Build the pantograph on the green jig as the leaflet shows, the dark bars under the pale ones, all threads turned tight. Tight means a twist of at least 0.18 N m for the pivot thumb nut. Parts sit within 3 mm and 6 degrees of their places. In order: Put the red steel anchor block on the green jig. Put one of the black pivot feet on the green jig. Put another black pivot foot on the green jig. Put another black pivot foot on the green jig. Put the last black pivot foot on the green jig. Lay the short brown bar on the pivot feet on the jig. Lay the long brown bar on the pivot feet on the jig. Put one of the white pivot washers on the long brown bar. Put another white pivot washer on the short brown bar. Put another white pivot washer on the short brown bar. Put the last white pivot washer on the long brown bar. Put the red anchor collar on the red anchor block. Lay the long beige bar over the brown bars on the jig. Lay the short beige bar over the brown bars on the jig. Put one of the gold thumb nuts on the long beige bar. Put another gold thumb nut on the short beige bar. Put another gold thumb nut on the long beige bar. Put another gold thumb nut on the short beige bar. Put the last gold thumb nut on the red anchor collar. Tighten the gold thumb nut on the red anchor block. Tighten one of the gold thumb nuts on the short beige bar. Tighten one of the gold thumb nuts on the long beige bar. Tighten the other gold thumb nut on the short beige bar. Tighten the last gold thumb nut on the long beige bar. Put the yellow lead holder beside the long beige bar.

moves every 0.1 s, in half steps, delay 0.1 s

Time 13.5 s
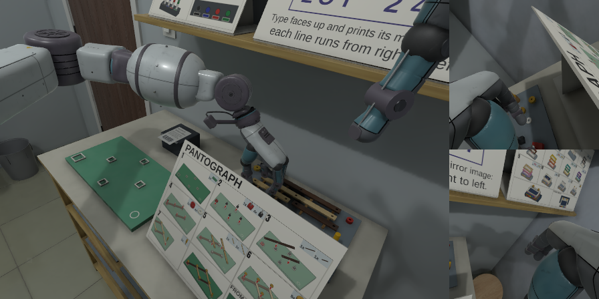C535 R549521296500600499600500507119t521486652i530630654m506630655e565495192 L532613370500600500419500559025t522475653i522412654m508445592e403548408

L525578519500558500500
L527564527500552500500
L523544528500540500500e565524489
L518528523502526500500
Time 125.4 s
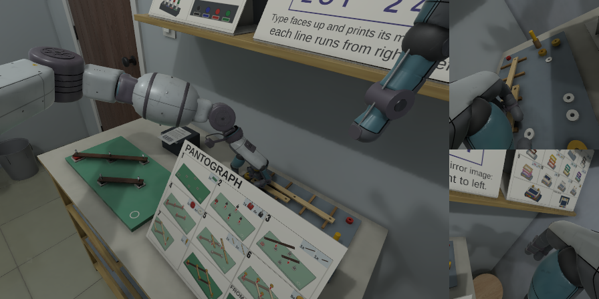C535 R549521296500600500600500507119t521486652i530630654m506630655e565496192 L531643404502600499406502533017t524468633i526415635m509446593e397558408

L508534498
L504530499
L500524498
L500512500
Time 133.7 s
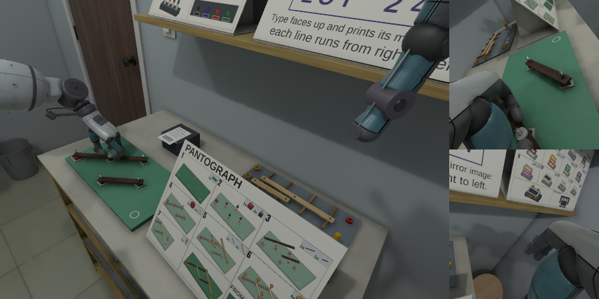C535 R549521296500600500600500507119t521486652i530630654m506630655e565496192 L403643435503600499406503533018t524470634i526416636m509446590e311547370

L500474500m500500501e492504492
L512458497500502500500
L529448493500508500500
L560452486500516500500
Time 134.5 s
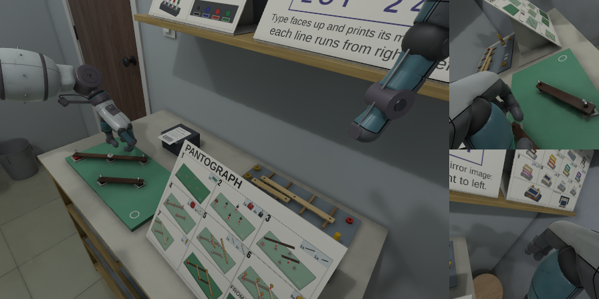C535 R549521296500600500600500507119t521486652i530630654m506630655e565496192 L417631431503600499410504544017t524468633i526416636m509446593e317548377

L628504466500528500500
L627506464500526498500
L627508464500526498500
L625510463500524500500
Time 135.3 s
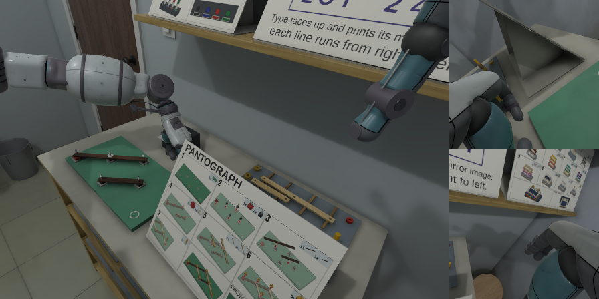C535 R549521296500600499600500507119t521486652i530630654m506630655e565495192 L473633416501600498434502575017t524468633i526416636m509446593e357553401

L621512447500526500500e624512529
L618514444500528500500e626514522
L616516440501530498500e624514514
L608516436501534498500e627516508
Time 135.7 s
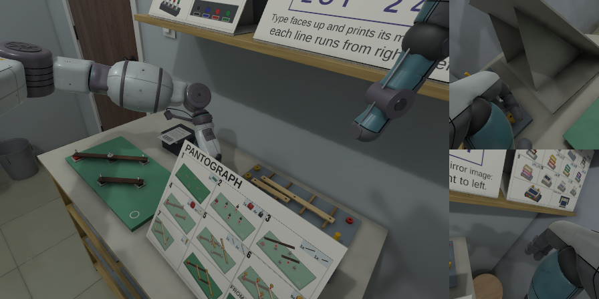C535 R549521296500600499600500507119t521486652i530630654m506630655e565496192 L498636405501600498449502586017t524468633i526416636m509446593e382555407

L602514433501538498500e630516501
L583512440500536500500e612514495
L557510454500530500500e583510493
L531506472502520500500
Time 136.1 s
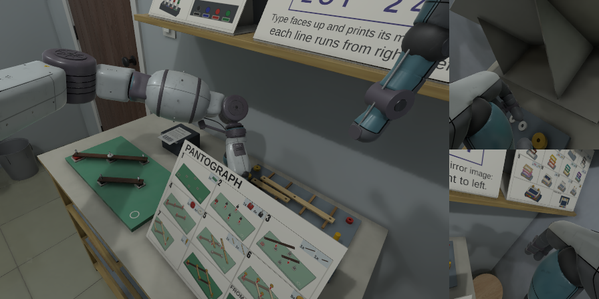C535 R549521296500600499600500507119t521486652i530630654m506630655e565496192 L518639392501600498473502596017t524468633i526416636m509446593e408558408

L511502487
hold
hold
hold
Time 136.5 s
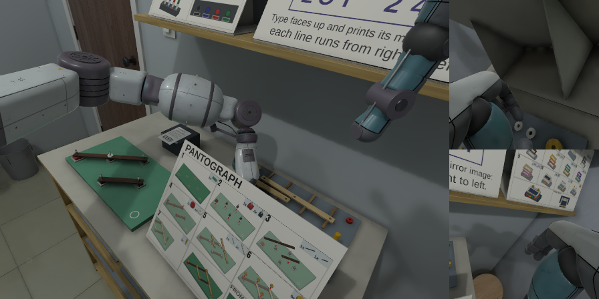C535 R549521296500600500600500507119t521486652i530630654m506630655e565496192 L522639388501600499481502598017t524468633i526416636m509446593e414559407

L502512491
L504526483
L504534481
L503534485
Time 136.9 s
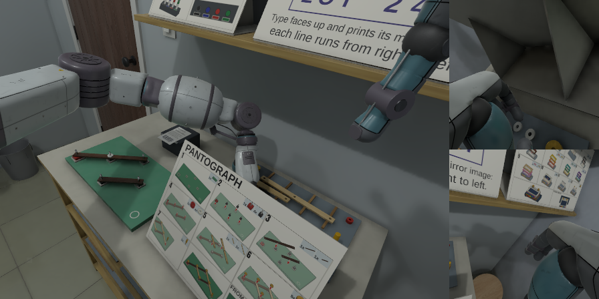C535 R549521296500600500600500507119t521486652i530630654m506630655e565496192 L523642386501600498481502598017t524468633i526416636m509446593e415560407

L500534492
L499532496e508508498
L500524500
L500514500
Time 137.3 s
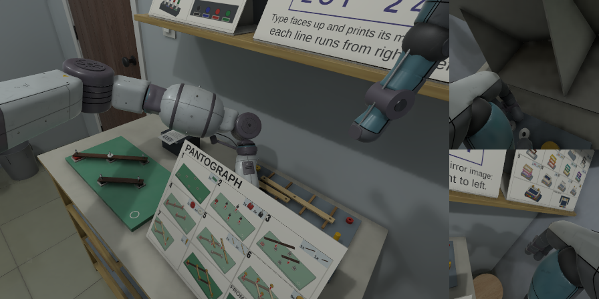C535 R549521296500600500600500507119t521486652i530630654m506630655e565496192 L523649384500600498481502598017t524468633i526416636m509446593e416563406

hold
Li499499500
hold
hold
Lt500497500i500503500
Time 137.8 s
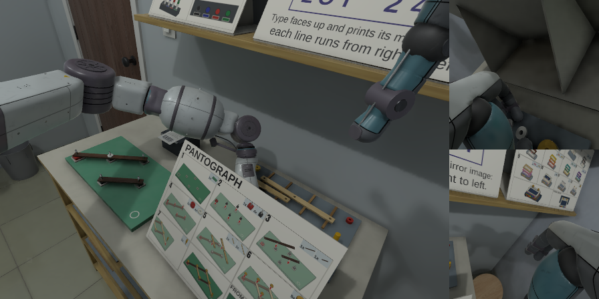C535 R549521296500600500600500507119t521486652i530630654m506630655e565496192 L523650384501600498481502598017t524468633i526416635m509446593e417564406

L500504500t500495500i500504500
hold
Li500504501
Li500504501
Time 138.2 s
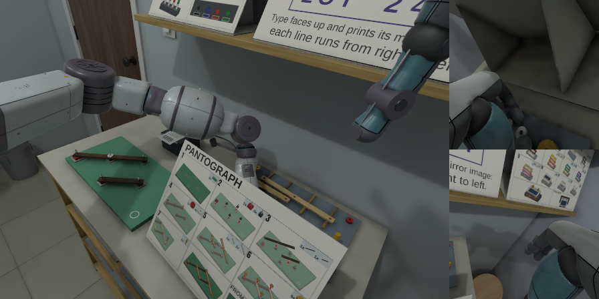C535 R549521296500600500600500507119t521486652i530630654m506630655e565496192 L523650384501600498481502598011t524465633i526419634m509446593e417564406

Lt500498500i500504501
Lt500498500i500504500
Lt500497500i500504500
Lt500497500i500504500
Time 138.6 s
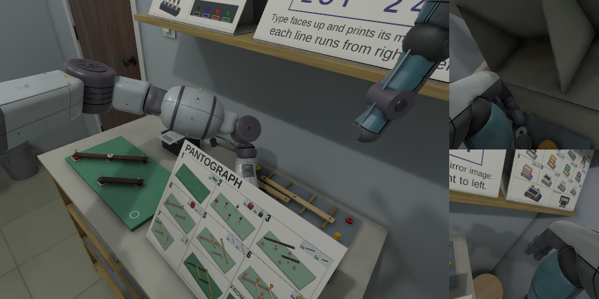C535 R549521296500600500600500507119t521486652i530630654m506630655e565496192 L523650384501600498481502598007t524462633i526424635m509446593e417564406

Lt500496500i500504501
Lt500501500i500499501
Lt500499499i500501499m500500499
Lt500497498i500502498m500501496
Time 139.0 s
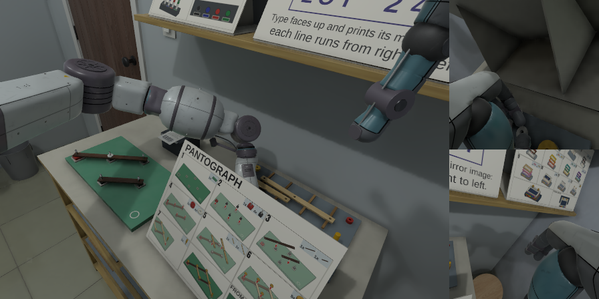C535 R549521296500600500600500507119t521486652i530630654m506630655e565496192 L523650384501600498481502598004t524461633i527427635m509446593e417563406

Li500502499
Li500503499m500500496
Lt501497499m500500496
Lm500500496
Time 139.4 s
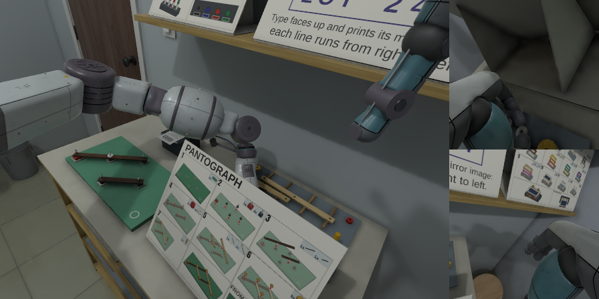C535 R549521296500600500600500507119t521486652i530630654m506630655e565496192 L523650384501600498481502598004t524461633i527426634m509446588e417564406

hold
Lm500500497
L499494502
L499478502m500499497
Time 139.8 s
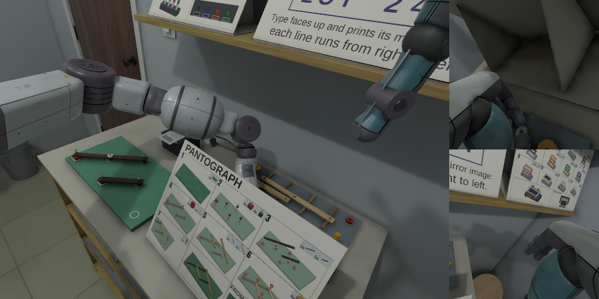C535 R549521296500600500600500507119t521486652i530630654m506630655e565496192 L523650384501600498481502598004t524461633i527426634m509447583e417564406

L489462513
L468456530
L443460554e446476508
L422468573e432476507
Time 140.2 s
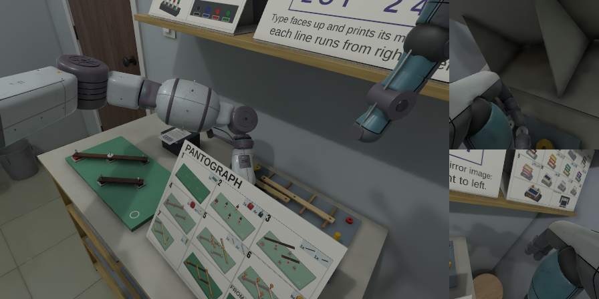C535 R549521296500600500600500507119t521486652i530630654m506630655e565496192 L520644387501600499481501598004t524461633i527427635m509446581e412561407

L406476583e421482506
L398484583500500502500e418488502
L392486574501500504500e416488499
L385484563e408486494
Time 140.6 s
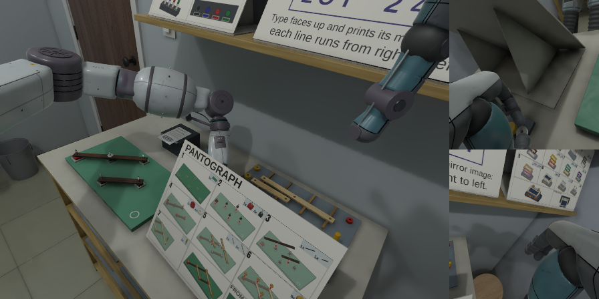C535 R549521296500600500600500507119t521486652i530630654m506630655e565496192 L499639405501600499481501598004t524461633i527427635m509446581e396557408

L376488543e399488490
L372490521e387486483
L368494498
L369494483
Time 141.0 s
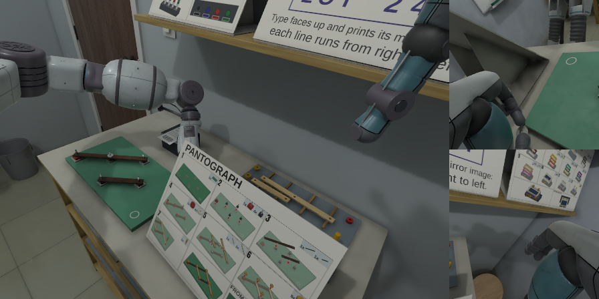C535 R549521296500600500600500507119t521486652i530630654m506630655e565496192 L474636412500600499481501598004t524461633i527427635m509446581e375555406

L374496472
L383498465
L402500467
L428500473
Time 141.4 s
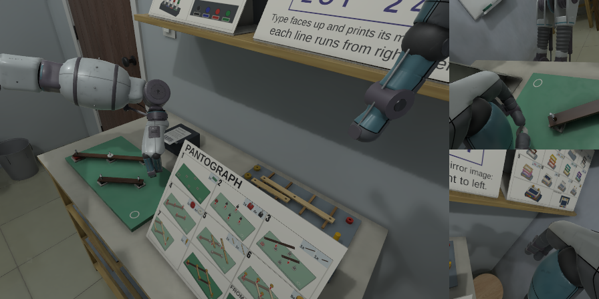C535 R549521296500600500600500507119t521486652i530630654m506630655e565496192 L451636408500600500481500598004t524461633i527427635m509446581e351553398

L458500485
L482502494
hold
L502500500500500502500
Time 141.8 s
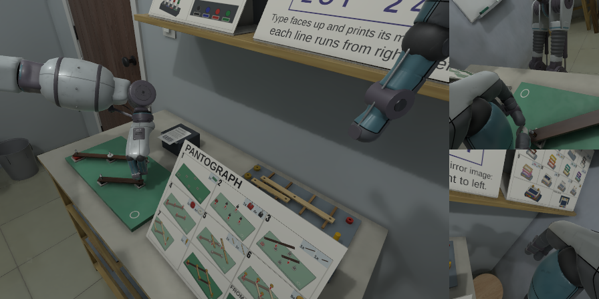C535 R549521296500600500600500507119t521486652i530630654m506630655e565496192 L441636404500600499481501598004t524461633i527427635m509446581e341551394

L502500500500500502500
hold
L497500497502500501500
L492502494509500502500
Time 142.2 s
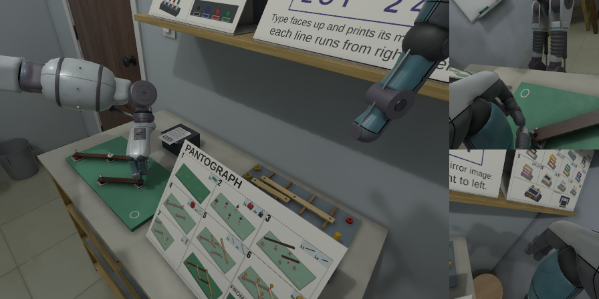C535 R549521296500600500600500507119t521486652i530630654m506630655e565496192 L441636404499600500481500598004t524461633i527427635m509446581e342551394

L490506492515500501500
L490508492516500500500
L492510492516500500500
L496512493519500502500
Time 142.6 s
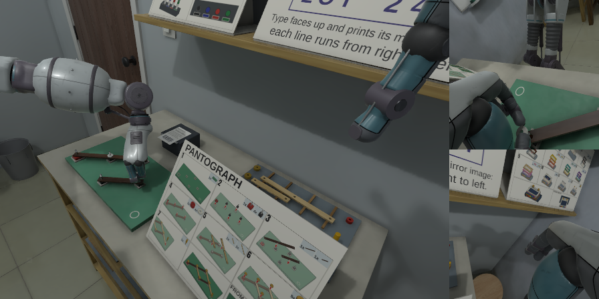C535 R549521296500600500600500507119t521486652i530630654m506630655e565496192 L439637403498600509481490598004t524461633i527427635m509446581e339551392

L499514496515500503500
L501514498509500502500
L501514498
L500512500
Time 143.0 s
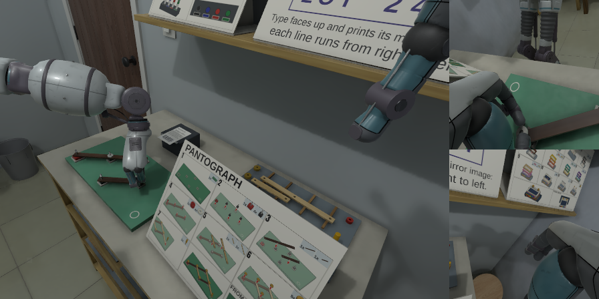C535 R549521296500600500600500507119t521486652i530630654m506630655e565496192 L439640402497598518481481596004t524461633i527427635m509446581e337551392

L499512502494500499500
L499512504483500496500
L499512504476500495500
L499510506474500494500
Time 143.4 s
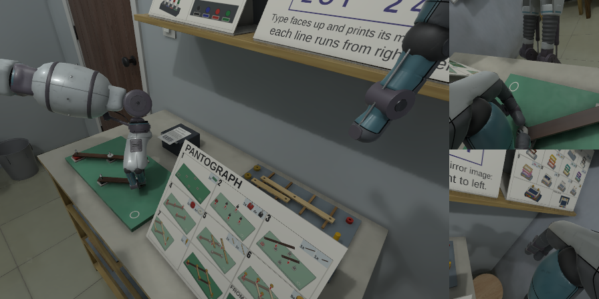C535 R549521296500600500600500507119t521486652i530630654m506630655e565496192 L439642402498599511481489598004t524461633i527427635m509446581e338551392

L501506504481500496500
L500502502489500498500
hold
hold
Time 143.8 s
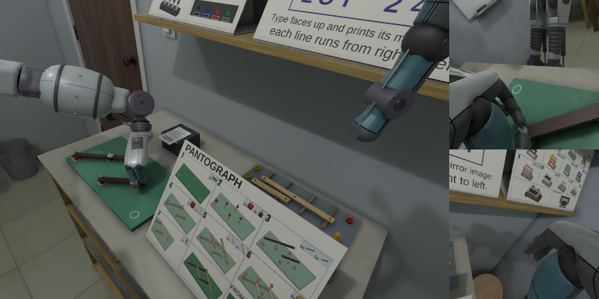C535 R549521296500600499600500507119t521486652i530630654m506630655e565496192 L439643403500600499481501598004t524461633i527427635m509446581e341552393

Lt500497499i500502499m500499500
Lt500499500i500501500m500499500
Lt500501500i500499500m500501500
Lm500501500
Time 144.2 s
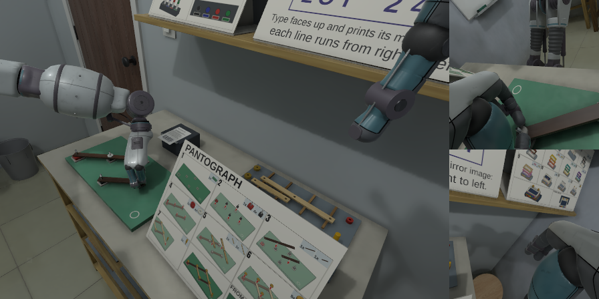C535 R549521296500600500600500507119t521486652i530630654m506630655e565496192 L439643402500600499481501598004t524461633i527427635m509445581e341552393

Lt500502500i500498500
Lt500504500i499494500m500500505
Lt500507501i499491500m500500508
Li499492501m500500508
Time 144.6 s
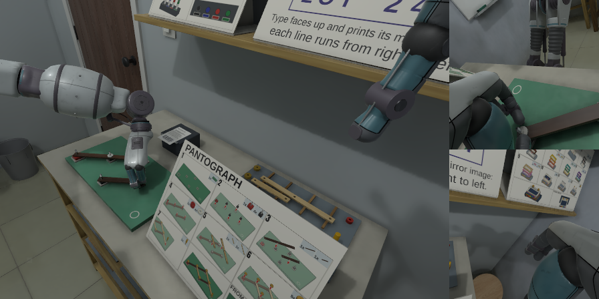C535 R549521296500600500600500507119t521486652i530630654m506630655e565496192 L439643402500600499481501598009t524464633i526422635m509446584e341552393

Lt500503500m500500506
hold
L500498500i500499500m500499502
L500484500
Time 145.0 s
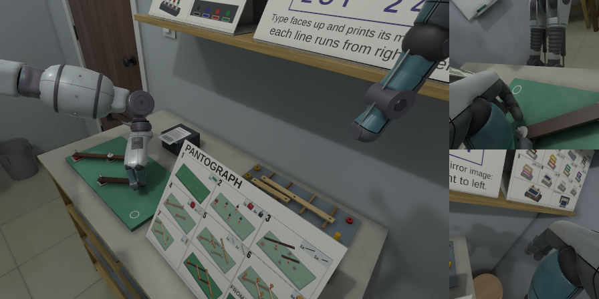C535 R549521296500600500600500507119t521486652i530630654m506630655e565496192 L439643402500600499481501598016t524468633i526416636m509446592e341552393

L502468501m500500501
L520462508
L542466515
L578476525e568504536
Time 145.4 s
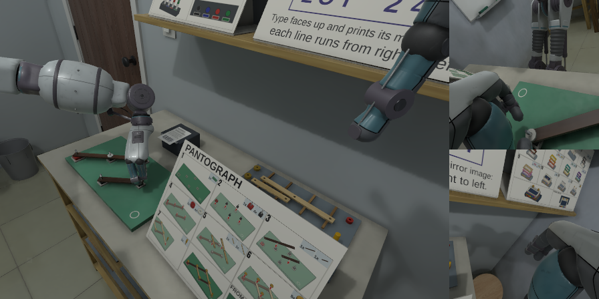C535 R549521296500600500600500507119t521486652i530630654m506630655e565496192 L441637403501600499481501598017t524468633i526415635m509446593e341552393

L606486533
L625494537
L630504530
L630508521e621510534
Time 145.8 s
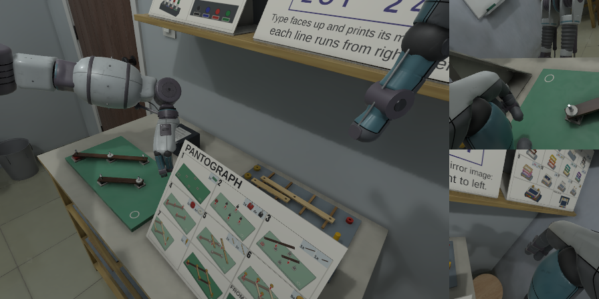C535 R549521296500600499600500507119t521486652i530630654m506630655e565496192 L463634410500600499481501598017t524468633i526415635m509446593e358553401

L630508513e623508527
L631508500e624508521
L632510486500500498500e618512512
L628512468e610512505
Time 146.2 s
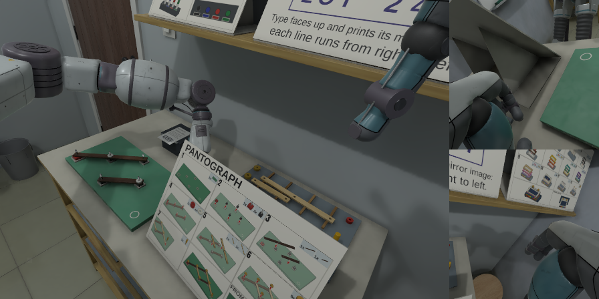C535 R549521296500600499600500507119t521486652i530630654m506630655e565496192 L486635412500600498481502598017t524468633i526415635m509446593e384555407

L623510453e605512500
L612512433e594512497
L602510419e581510494
L588510410e568508493
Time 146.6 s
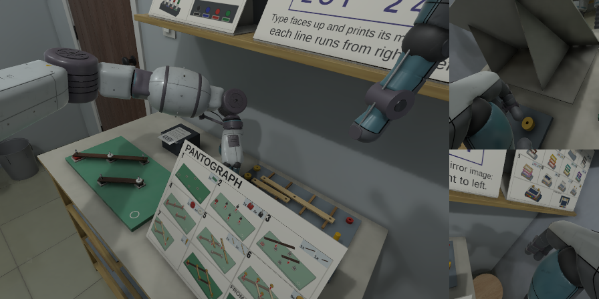C535 R549521296500600499600500507119t521486652i530630654m506630655e565496192 L514638401500600498481502598017t524468633i526415635m509446593e407557408

L572508410e554508492
L548506425e537506493
L529506448e519506496
L515504474e508504498
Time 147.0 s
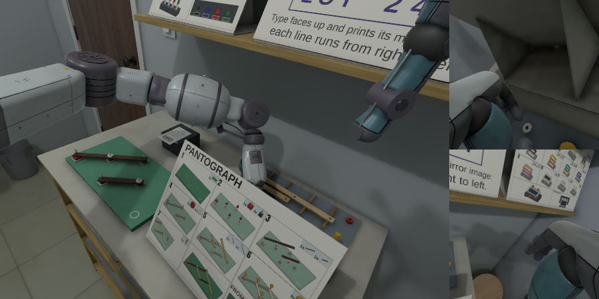C535 R549521296500600499600500507119t521486652i530630654m506630655e565496192 L528639384500600499481501598017t524468633i526415635m509446593e419559406

hold
L500500498
hold
hold
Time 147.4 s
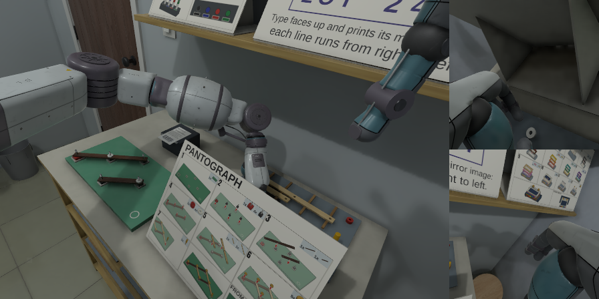C535 R549521296500600499600500507119t521486652i530630654m506630655e565496192 L529639382500600498481502598017t524468633i526415635m509446593e421559406

hold
L502512491
L502524483
L504534481
L503536485
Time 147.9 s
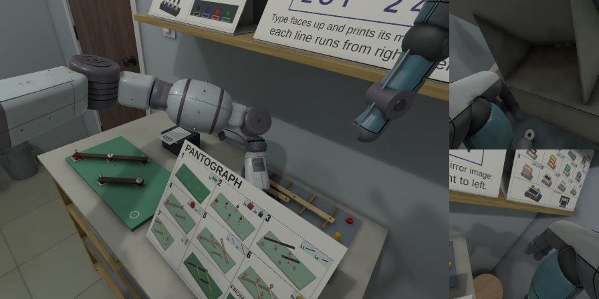C535 R549521296500600500600500507119t521486652i530630654m506630655e565496192 L529643380501600498481502598017t524468633i526415635m509446593e421560406

L502536491
L501530496e508506498
L500522500
L500514500
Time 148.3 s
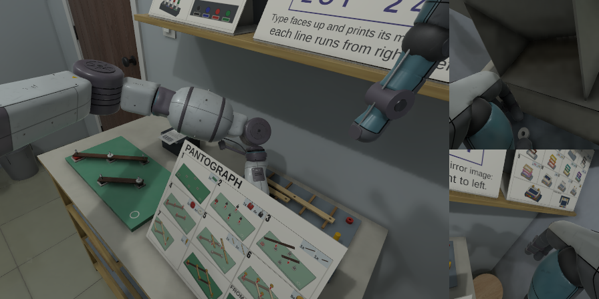C535 R549521296500600499600500507119t521486652i530630654m506630655e565496192 L530649378500600498481502598017t524468633i526415635m509446593e423563405

L500508500
hold
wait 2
Lt500497500i500503500
Lt500495500i500504500
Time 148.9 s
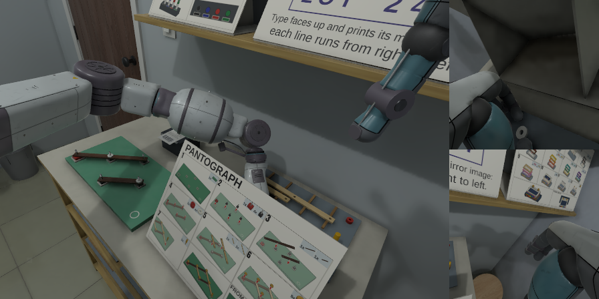C535 R549521296500600500600500507119t521486652i530630654m506630655e565496192 L530650378501600498481502598017t524468633i526416635m509446593e423564405

Li500504500
Li500504501
Li500504501
Lt500498500i500504501
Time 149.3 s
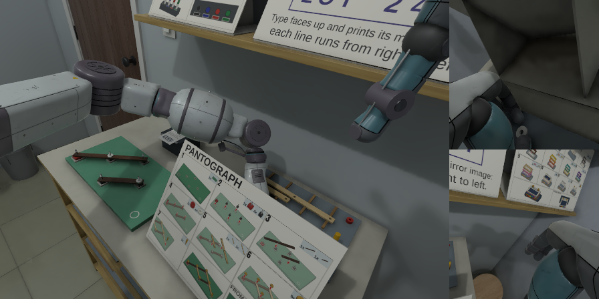C535 R549521296500600500600500507119t521486652i530630654m506630655e565496192 L530650378501600498481502598009t524463633i526421635m509446593e423564405

Lt500498500i500505500
Lt500497500i500505500
Lt500497500i500505500
Lt500496500i500504501
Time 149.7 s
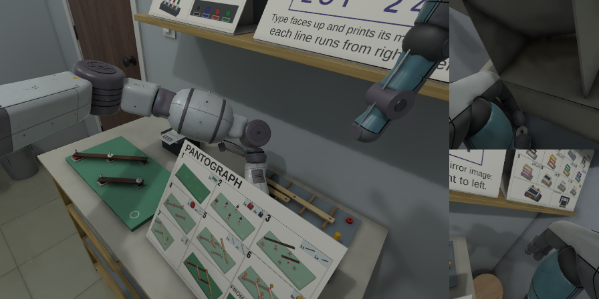C535 R549521296500600500600500507119t521486652i530630654m506630655e565496192 L530650378501600498481502598004t524461633i527427635m509446593e423564405

Lt500499499i500501499
Lt501497498i501502498m500500497
Lm500501496
Lt501496499i501504499m500500496
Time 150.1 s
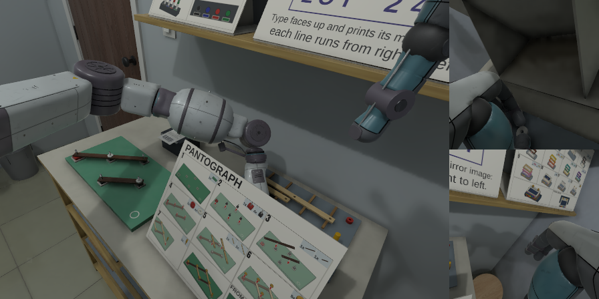C535 R549521296500600500600500507119t521486652i530630654m506630655e565496192 L530650378501600498481502598004t524461633i527427635m509446591e423564405

Lm500500496
hold
Li500504499m500500496
L498494500
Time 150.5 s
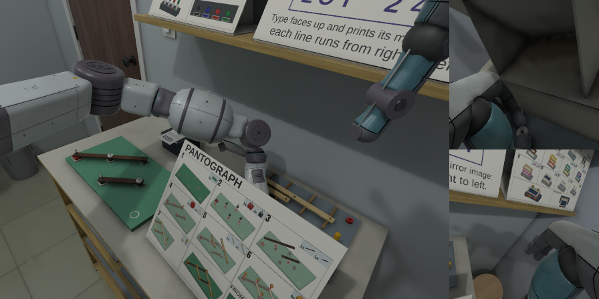C535 R549521296500600500600500507119t521486652i530630654m506630655e565496192 L530650378501600498481502598004t524461633i527427635m509446586e423564405

L497476503m500500496
L491460514
L477450532m500499498
L456456557e457476510
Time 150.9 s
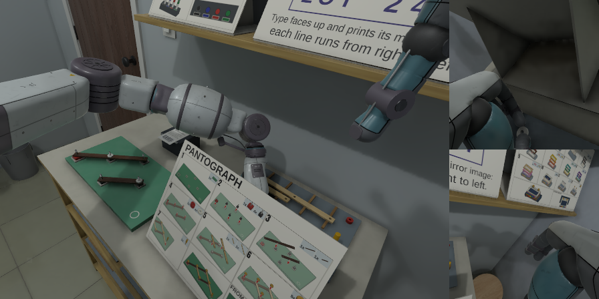C535 R549521296500600500600500507119t521486652i530630654m506630655e565496192 L528645380501600498481502598004t524461634i527427636m509446582e421562405

L434466581e439478510
L417478593e430484510
L407486593e424490507
L398488583e417490505
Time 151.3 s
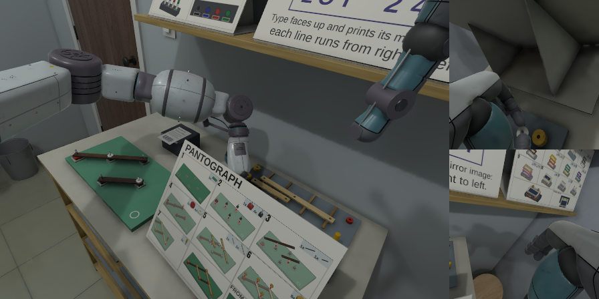C535 R549521296500600500600500507119t521486652i530630654m506630655e565496192 L514638397501600498481502598004t524461634i527427636m509445581e409558407

L391484568e406486501
L381480552e401486498
L375476535e391484492
L371476519e386484485
